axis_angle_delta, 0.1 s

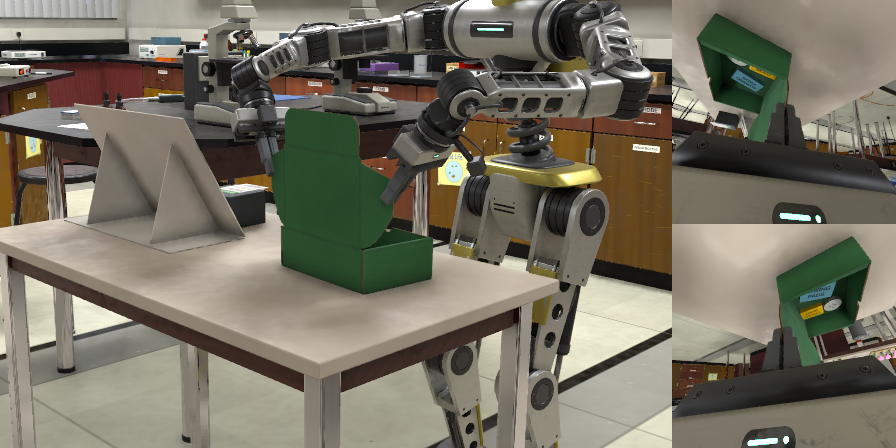R 574 -103 178, 12 57 -81, -98 22 1, 2. L 561 228 177, 16 -56 -81, 96 29 -1, 2. Base. Camera 1506 1345 454, -58 -78 -22, -80 60 1

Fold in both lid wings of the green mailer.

right position: -1.0 0.4 0.1; rotation: 0.01 -0.08 -1.00 9.0; gripper: 0.0
left position: -0.9 -0.4 0.0; rotation: 0.00 0.00 1.00 9.5; gripper: 0.0
base: 0.0 0.0 0.0
